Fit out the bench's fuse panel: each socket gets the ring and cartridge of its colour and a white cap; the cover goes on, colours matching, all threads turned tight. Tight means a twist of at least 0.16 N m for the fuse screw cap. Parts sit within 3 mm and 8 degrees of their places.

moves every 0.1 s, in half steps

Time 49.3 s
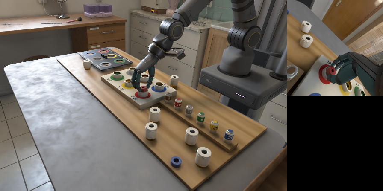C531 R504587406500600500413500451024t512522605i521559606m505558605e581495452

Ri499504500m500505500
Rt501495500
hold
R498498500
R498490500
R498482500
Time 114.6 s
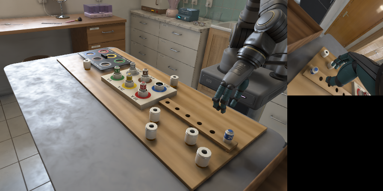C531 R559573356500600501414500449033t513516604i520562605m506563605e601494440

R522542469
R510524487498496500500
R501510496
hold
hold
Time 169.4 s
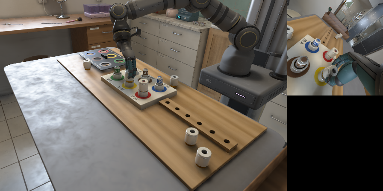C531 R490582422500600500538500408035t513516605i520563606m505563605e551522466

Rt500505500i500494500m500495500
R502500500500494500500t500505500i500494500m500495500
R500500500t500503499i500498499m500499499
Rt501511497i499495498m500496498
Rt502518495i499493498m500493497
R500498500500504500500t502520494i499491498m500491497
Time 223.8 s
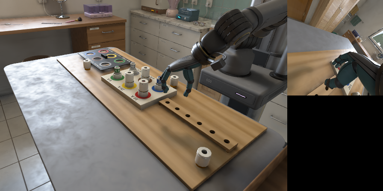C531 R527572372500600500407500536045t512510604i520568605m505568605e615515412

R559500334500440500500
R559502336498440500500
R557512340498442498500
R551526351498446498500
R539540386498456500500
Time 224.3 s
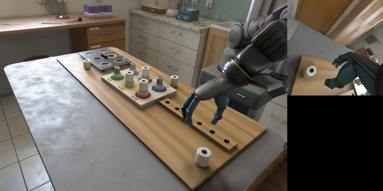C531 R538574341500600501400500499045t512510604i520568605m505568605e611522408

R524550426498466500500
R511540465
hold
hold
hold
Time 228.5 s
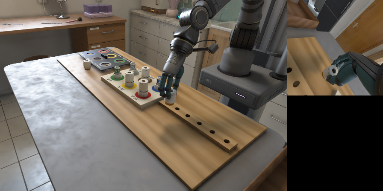C531 R521574379501600501441501420026t513519604i520558605m505558605e592494443

R436464655498420502500
R434466657498420500500
R434466657498422500500
R434468657500422500500
R435470659500422500500
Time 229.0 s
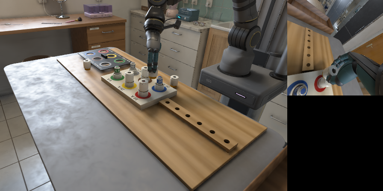C531 R509567408500600500488500401026t513519604i520558605m505558605e581495452

R435472659500422500500
R435476661500422500500
R435484659500424500500
R440504654500426498500
R446526640500430498500
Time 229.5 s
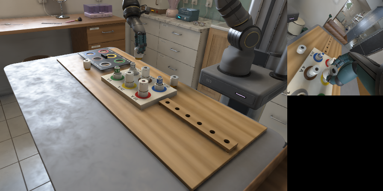C531 R497563438499600500538500408026t513519604i520558605m505558605e562508459

R461544604500442498500
R476552565500458500500
R490540531
R496524512502488500500
hold
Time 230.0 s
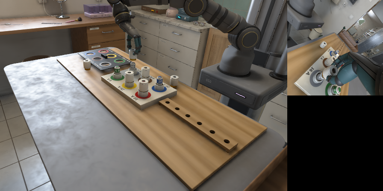C531 R492571452500600500562500421026t513519604i520558605m505558605e551523465

hold
R500500498
hold
hold
R501502496
R501504496
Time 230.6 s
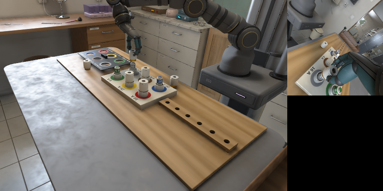C531 R492571452500600500563500422026t513519604i520558605m505558605e551524464

R501508496
R501510496
R500512498
R500514498
R500514500
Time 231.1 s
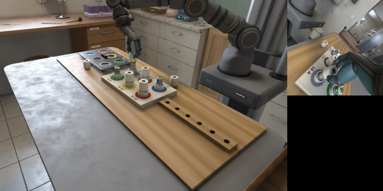C531 R492574451500600500563500422026t513519604i520558605m505558605e551523464

R500514500
R500514500e499502492
R500514500
R500514500
R500516500
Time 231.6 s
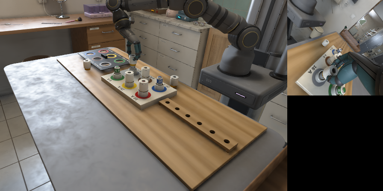C531 R492576451500600500563500422026t513519604i520558605m505558605e550524463

R500516500
R500516500
R500514500
R500514500
R500514500
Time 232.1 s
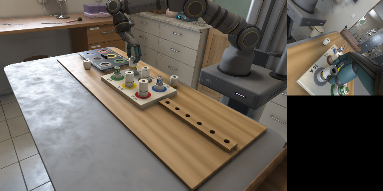C531 R492579452500600500563500422026t513519604i520558605m505558605e550524463

R500514500
hold
hold
hold
R500502500500530500500
R500502500500562500500
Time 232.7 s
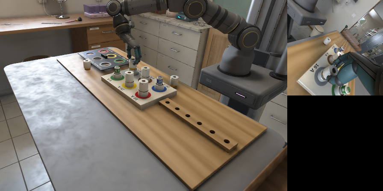C531 R492581451500600500561500421026t513519604i520558605m505558605e550524463

R500502500500602502500
R500502500500628500500
R498502500500646500500e589396485
R498502500498654500500
R500502500498656500500
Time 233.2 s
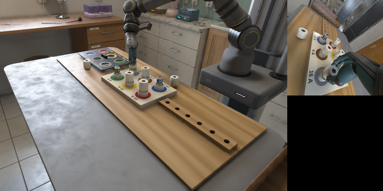C531 R492581451500600501487501401026t513519604i520558605m505558604e563506461

R500502502500658500500i499491498m500493498
R500502500500656500500
R502502502500656500500
R502504500500648500500
R500506500500638500500e552496410
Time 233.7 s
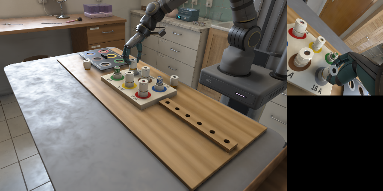C531 R492581452501600500408501461026t512520604i521559605m506559605e581494456

R500508500500634500500
R498506500502636502500
R498502500504642502500
R496498498506648503500
R496496498506652503500
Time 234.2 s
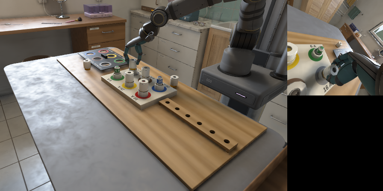C531 R492582452502600498413503549026t513520604i521559605m506558605e587507424

R496498498506656501500
R496500498506658501500
R498502500506658499500e395620505
R498502500506650497500
R500502500504636497500
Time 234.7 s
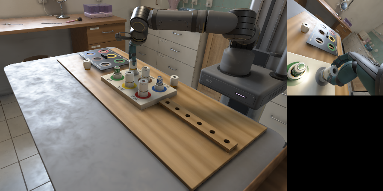C531 R492581452499600498496502600026t510520604i521558605m505559605e573534414

R500502502502608496500t504511498i499496499m500495498
R502500502502572496500t501501500i500499500m500499500
Rt501499500i500501500m500501500
R500500500t501498500i500502500m500501500
R500502500500492498500t501498500i500502500m500502500
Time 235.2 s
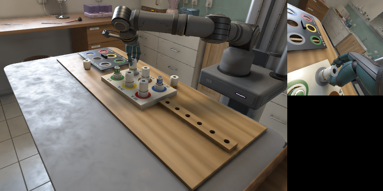C531 R492581452499600500544500590030t509517604i521559605m505560605e561538423

R500502500500462498500t501498500i500503500m500503500
R500500500500430500500t502492500i500508500m500507500e561486445
R500500500500398500500t502494500i499507500
R502498500500376500500
R502498500502364500500t501499500
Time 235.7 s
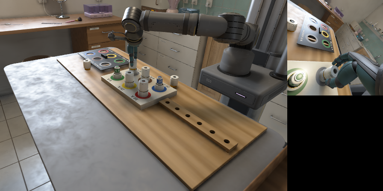C531 R492581452500600499501501600043t511511604i520567605m505567606e572535415

R502498500502358500500
R502500500502356502500t501500500e585390515
R502500500502356502500
R502502502502358502500
R501502504502362502500
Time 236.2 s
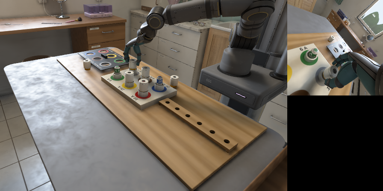C531 R492582451501600498420502560044t512511604i520567605m505568606e587513418

R500502502502370502500
R498496500501376504500
R496488498499378506500
R496482499499378506500
R494482499499372506500
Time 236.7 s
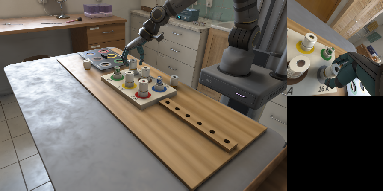C531 R493583452502600500402503481044t512511604i520567605m505568606e583494452

R494486499497366506500e443520553
R494492499496360503500
R496496501496356501500
R498498502496356499500
R500500502498356500500
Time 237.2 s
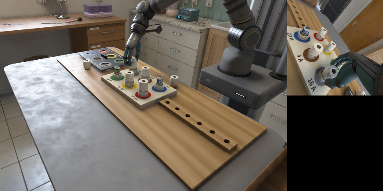C531 R492581451500600501455501411044t512511604i520567605m505568606e570501460

R500502502498356500500
R502502502498358500500t500501500m500499500
R501502504498366498500t500505500i500495500m500495500
R502500502500382498500
R502500502500412498500t500505500i500495500m500495500
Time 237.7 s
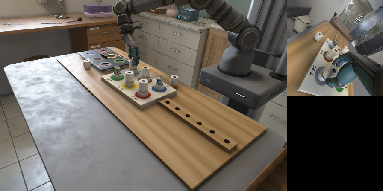C531 R492581452500600500543500410037t513514604i520564605m505564606e553518464

R502500500500448500500t500504500i500495500m500494500
Rt500504500i500495500m500494500
R500498500500492500500t500504500i500495500m500494500
Rt500504500i500501500m500500499
Ri499498500m500497499
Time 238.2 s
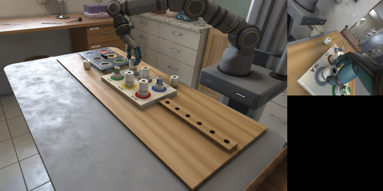C531 R492581452500600500563500422029t513518605i520560606m505559606e550524464

Rt501510498i499494499m500493498
Rt501517496i499490498m500489497
Rt501517495i499490497m500489496
R500500500500506500500t501519495i499489497m499488496
R500500500500532500500
R500498500500566500500t502518495
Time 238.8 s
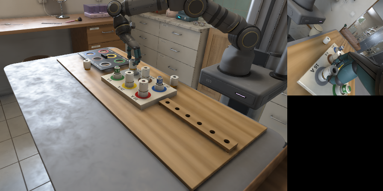C531 R492581452500600500557500418026t512520604i521559605m505558606e551523464

R498498500500604500500e555414495
R498498500500630500500
R498500500500646500500
R500500502500654500500
R500500502500656500500
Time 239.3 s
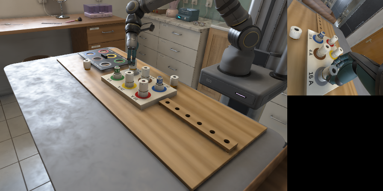C531 R492582451500600501474501403026t514519605i521558605m505557605e564506462

R500500502500656500500t500520494m500491497
R500500502500656500500
R502500502500654500500
R502502502500644500500
R500504502500632502500e551494414
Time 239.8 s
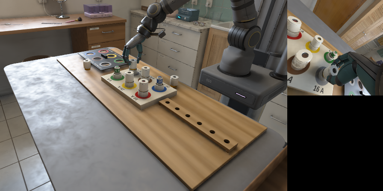C531 R492582452502600500405502470026t512520604i521559605m505558606e581494456

R500506502500626502500
R498504502502628502500
R498500502504634501500
R498498500506644501500
R496496498506650501500
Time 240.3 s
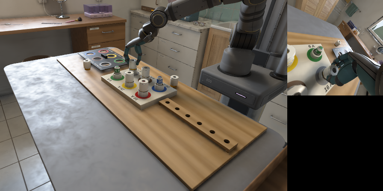C531 R492582452502600498416503554026t513520604i521559605m505557605e586506426

R496498498506654501500
R498500500506656501500
R498500500506658499500
R500502500506654497500t504519495i498492498m500489496
R500502502504640497500
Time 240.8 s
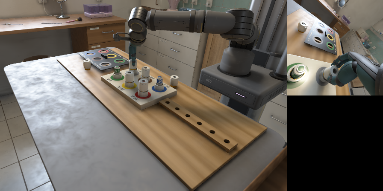C531 R492582452499600498502502600026t510520604i520558605m504558606e574532414

R502502502504616497500t504513497i499494499m500492497
R502500502502578496500t501503500i500498500m500498500
R502500500502546496500t500499500i501500500m500501500
R502502500501520496500t500499500i500501500m500501500
R500502500500498498500t500498500i500502500m500502500e498510498
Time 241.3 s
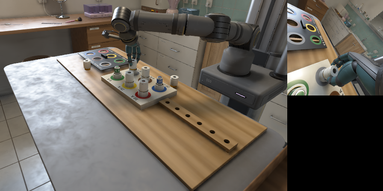C531 R492582452500600500545500589030t509517604i521560605m504560606e561538423

R500502500500468498500t500498500i500503500m500502500
R500500500500436500500t501494500i500507500m500507500
R500500500500402500500t502493500i499507500m501508499
R502498500500380500500t503495500m501506499
R502498500502366500500e609438451
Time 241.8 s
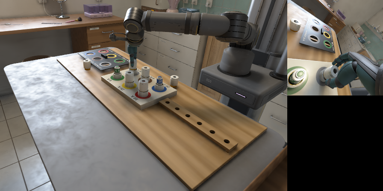C531 R492582451500600499496501600044t511511604i520567605m505568606e571535415

R502500500502360500500
R502500502502356500500
R502500502502356502500
R502502502502356502500
R502504502502360502500
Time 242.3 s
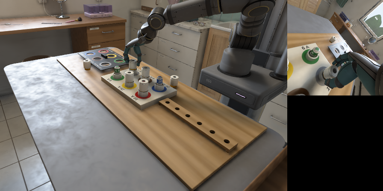C531 R492582452501600499417502555044t512511604i520568605m505569605e586514418

R500502502502370502500
R498496500501378504500
R496488498499382504500e478438673
R496482499499382506500e475468636
R494482499499380506500
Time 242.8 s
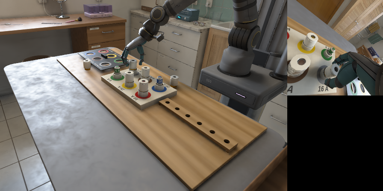C531 R493583452502600501402503478044t512511604i520568605m505569605e583495451

R494486499497372506500
R494492499496364503500
R496496501496358501500
R496498501496356501500
R498500502498356500500
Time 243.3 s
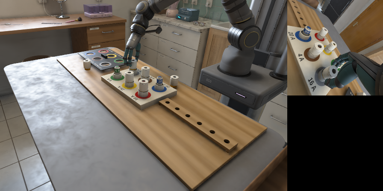C531 R492582451500600501457501410044t512511604i520568605m505569605e571499461

R500500502498356500500
R502502502498358498500
R501502504498362498500t500505500i500496500m500496500
R501502504500376498500t500506500i500495500m500495500
R502500502500398500500i500495500m500495500
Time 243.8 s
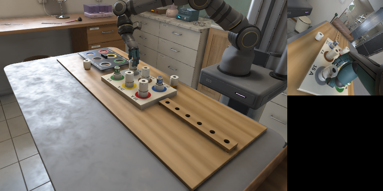C531 R492582452500600500544500410037t512515604i520564605m505565605e554517465

R502498500500434500500t500504500i500495500m500495500
Rt500504500i500495500m500495500
Ri500495500m500495500
Rt500504500i500500499m500495500
Rt500501500i500498500m500499500
R500500502t501508498i499495499m500496498
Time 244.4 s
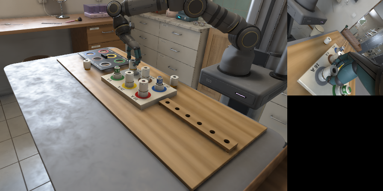C531 R492582452500600500563500422029t512518605i520561605m505560606e550524465

R500500502500508500500t501513497i499492499m500494498
R500500500500536500500e516468498
R500500500500568500500t501513497i499491498m500493498
R500498500500606500500
R498500500500632500500i499492498
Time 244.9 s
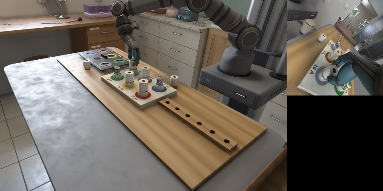C531 R492582452500600500539500408027t512519604i520559605m506559605e554517465

R498500500500648500500t502513497
R500500500500654500500
R500500500500656500500t502515497m499493498
R500500502500656500500t502517495i499492498
R500500502500656500500t502520495i499491498m499492497
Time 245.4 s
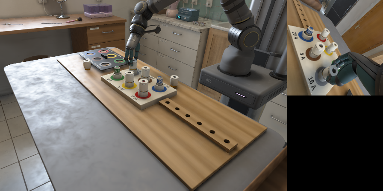C531 R492582452500600501444501417027t512519604i520558605m505558605e572499462

R502502502500652500500e582460454
R502502502500642500500
R500504500500628502500i498490498m500492497
R500504500500622502500
R498504500502622502500
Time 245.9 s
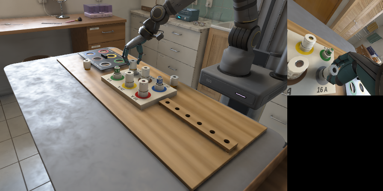C531 R492582452502600499400502495026t512520604i520560605m505559605e584495450

R498502500504630501500e525604289
R496498499506638501500
R496496498506648503500
R496498498506652503500
R496500498506656501500
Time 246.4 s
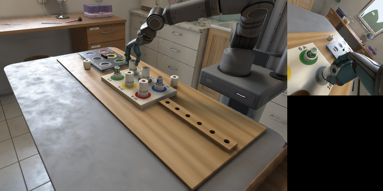C531 R492582452501600497435502576026t512519605i520558605m505558605e585518416

R498500498506656499500
R498502500506654497500
R500502500504640497500
R500502502504618497500t504514497i499493498m500494498
R502502502502582496500t502504500i500498500m500498500
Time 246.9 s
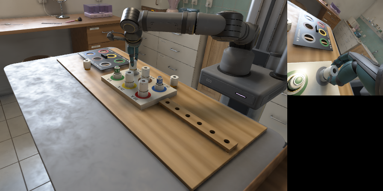C531 R492582452499600499518502598026t509520604i520558606m505559605e566536419

R500502500502548496500t501499500i500501500m500501500
Rt501499500i500501500e477516519
R500502500501500496500t501498500i500502500m500502500
R502502500500472498500t501498500i500502500m500502500
R500500500500440498500t502494500i500506500m500506500
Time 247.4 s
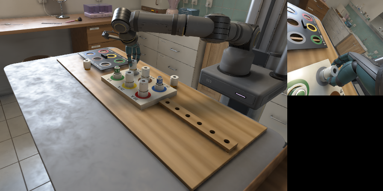C531 R492582452500600500541500591032t509517605i520561606m505561605e562538423

R500500500500406500500t502493500i500508500m500507500
R500498500502380500500t502494500e601456436
R502498500502366500500t502497500
R502498500502360500500i500501500
R504500502502358500500t501500500
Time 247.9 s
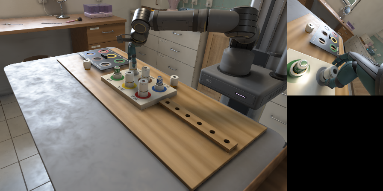C531 R492582451500600499470501595045t512510605i520568606m505568606e579529413

R502500502502356502500
R502502502502356502500m501500500
R502504502502358502500
R500502500502366502500
R498496498499374504500e484402689
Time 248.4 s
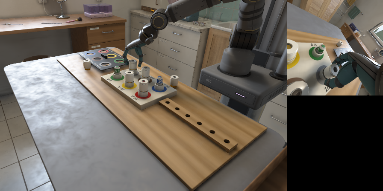C531 R493584452503600499406503533045t512510605i520568606m506568606e585502432

R496486498499378504500
R496482499499380506500
R494484501499376506500
R494488501497368506500
R494492499496362503500
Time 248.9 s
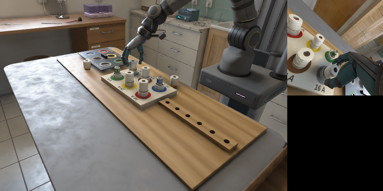C531 R493583452501600502411502454045t512510605i520568606m506568606e580495457

R494496499496358501500
R496498501496356501500
R500500502498356500500
R502500502498356500500
R502500502498356500500
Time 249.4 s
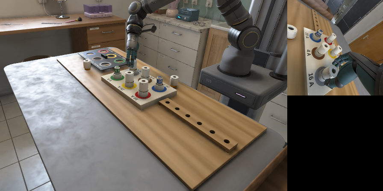C531 R492582451499600501485501401045t512510605i520568606m506568606e564506464

R502500502498362498500t500505500i500496500m500495500
R501502504498376498500i500495500
R501500504500402498500t500505500i500495500m500494500
R502500502500438500500t500504500i500494500m500494500
R500498500500468500500t500504500i500494500m500494500
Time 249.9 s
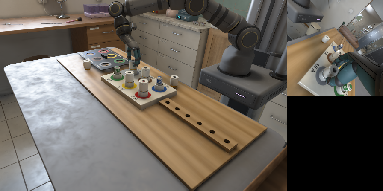C531 R492582452500600500559500419034t513515605i520563606m506562606e551523465

Rt500504500i500493500m500497500
Rt500504500i500498500m500500499
Rt500502500
Rt500506499i499494499m500495499
R500500500500512500500t501513497i499490498m499491498
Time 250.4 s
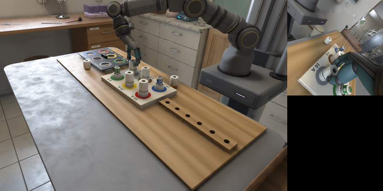C531 R492582452500600500563500422028t513519605i520560606m506560605e550525465

R500500500500538500500t502519495i498487497m499488497
R500500500500572500500
R500498500500606500500t502519495i498487497m500489497e557410497
R498500500500632500500
R498498500500646500500
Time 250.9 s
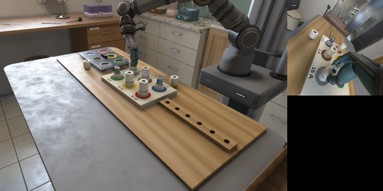C531 R492582451500600500512500401026t513519605i520558606m506558605e557513465

R500500502500652500500t502518495i499489497m499491497
R500500502500652500500t502520494i498488496
R500500502500654500500
R500500502500654500500i498489497
R502500502500650500500m500492497
